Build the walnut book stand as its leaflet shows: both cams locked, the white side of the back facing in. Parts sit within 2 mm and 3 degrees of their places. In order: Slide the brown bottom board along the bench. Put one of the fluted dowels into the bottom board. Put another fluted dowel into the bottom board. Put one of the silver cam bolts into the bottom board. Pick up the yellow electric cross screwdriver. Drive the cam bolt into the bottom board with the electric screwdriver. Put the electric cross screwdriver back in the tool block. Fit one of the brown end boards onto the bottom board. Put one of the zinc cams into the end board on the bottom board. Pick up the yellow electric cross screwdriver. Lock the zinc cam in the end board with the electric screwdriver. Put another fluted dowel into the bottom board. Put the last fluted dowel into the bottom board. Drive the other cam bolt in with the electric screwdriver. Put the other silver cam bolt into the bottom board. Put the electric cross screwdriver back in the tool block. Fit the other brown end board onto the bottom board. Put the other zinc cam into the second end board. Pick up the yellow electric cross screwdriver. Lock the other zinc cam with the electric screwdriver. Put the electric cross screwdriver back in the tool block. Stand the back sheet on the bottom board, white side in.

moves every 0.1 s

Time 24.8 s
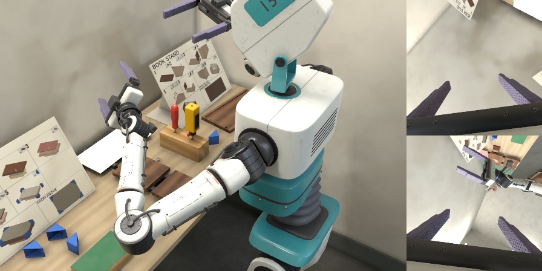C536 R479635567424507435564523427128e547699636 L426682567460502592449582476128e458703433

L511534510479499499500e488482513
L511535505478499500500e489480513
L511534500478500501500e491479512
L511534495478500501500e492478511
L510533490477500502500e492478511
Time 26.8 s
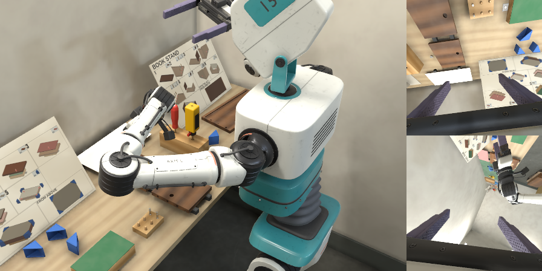C536 R479635567424507435564523427128e547699636 L437723540452582532445500416128e451671446

hold
hold
R500500499
R502500494501498501500e501498501
R505500487502495502500e502496502
R508500480503493504500e505494504
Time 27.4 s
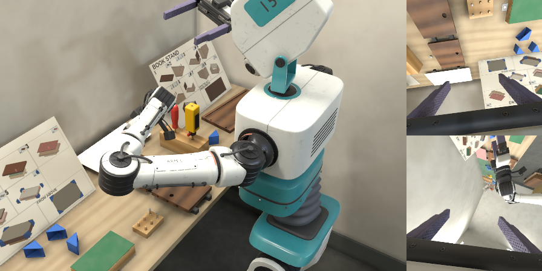C536 R480635563427507432567526431128e548699636 L437723540452582531445500416128e451671447

R511500473504490505500e507493506
R514501468503488505500e509489507
R517502466502487505500e511489508
R519503465501486505500e512487508
R519502466499486505500e514486509
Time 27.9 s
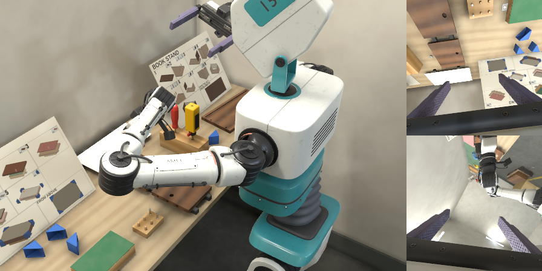C536 R489636545444504417578536449128e553693640 L437723540452582531445500416128e451671447

R517501471496487504500e518483510
R512500478492490502500e520485510
R505498487489494501500e522485510
R495496498486499500500e524484509 Le500499500
R484496512484505498500e526485508 Le500499501
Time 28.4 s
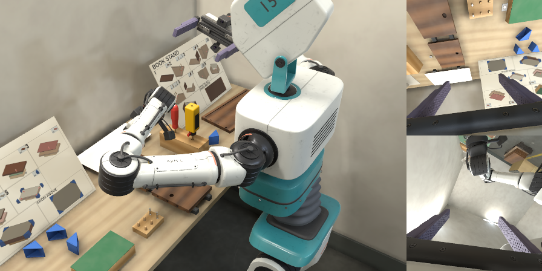C536 R492635538453486413583528451128e564683646 L437723540452582531445500416128e451671447

R473500526483511496500e528485507
R462506542483518494500e528488506
R455514558484525492500e529489505
R454526573486530490500
R457540586489535487500e531489502
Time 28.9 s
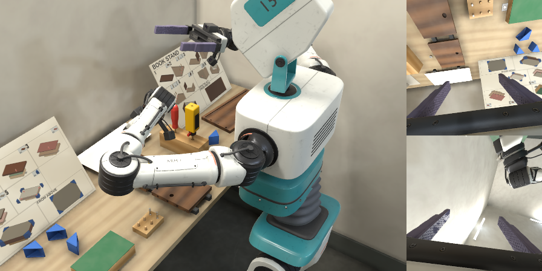C536 R469644568419474448555499416128e579677649 L437723540452582531445500416128e451671447

R466552595491536485500e530492501
R479565600494537482500e528492499
R494572599496536479500e528493499
R510577592498534476500
R524578583499530475500
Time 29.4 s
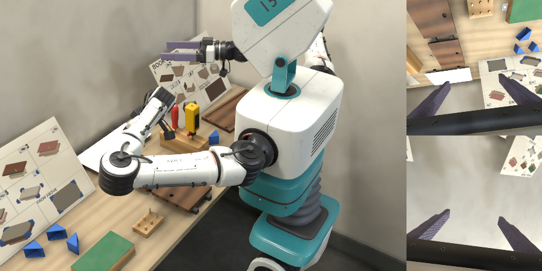C536 R464682620401507511488484402128e595675649 L437723540452582531445500416128e451671446

R534575570499526476500
R539569557499523477500e515498497
R541560544499519478500e512496497
R538548533499515481500e511499498
R532538523499511484500e508499499
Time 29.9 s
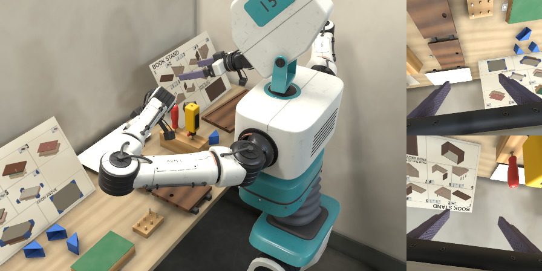C536 R485715646421543544450496414128e605675648 L437723540452582531445500416128e451671446

R524526514499507489500
R514514507499504494500
R506506502500502497500
hold
hold
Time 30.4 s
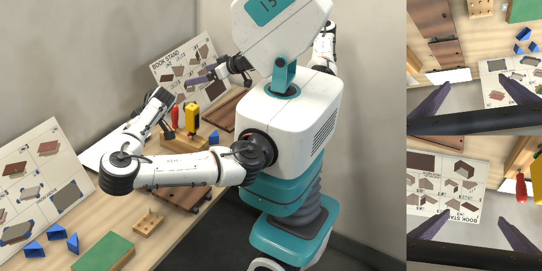C536 R490721649428550548445500417128e607676647 L437723540452582531445500416128e451671447

hold
hold
R499499500
hold
R499499500
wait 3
R509507509487511505472
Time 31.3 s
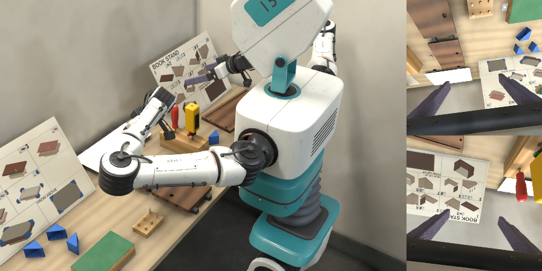C536 R490721649428550548443498418128e606675647 L437723540452582531445500416128e451671447

R519513519475522509500
R523515523471527511500
R523515522472528511500
R523515522474528512500
R523515522475529512500
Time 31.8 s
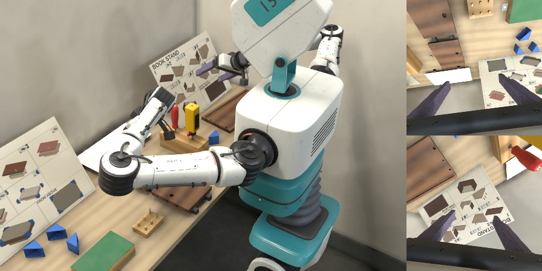C536 R503729662442563552419450469100e613679646 L437723540452582531445500416128e451671447

R522515522476531512500
R522515522477532512500
R522515521479532512500
R523515521480533512500
R523514521481534512500
